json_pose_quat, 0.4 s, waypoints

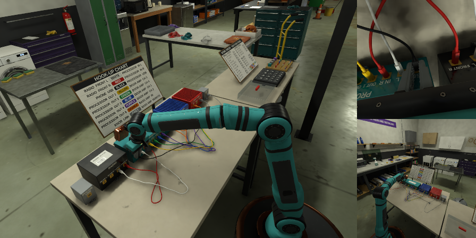R 836 45 50, 23 -8 -97, 32 95 0, 12. Base. Camera 362 739 815, 27 -78 -57, -96 -29 -5
{"arm": {"position": [0.836, 0.045, 0.050], "rotation": [0.124, 0.159, 0.979, -0.022], "gripper": 0.012}, "base": [0.000, 0.000, 0.000]}

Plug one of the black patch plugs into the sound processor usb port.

{"arm": {"position": [0.836, 0.046, 0.050], "rotation": [0.124, 0.160, 0.979, -0.022], "gripper": 0.029}}
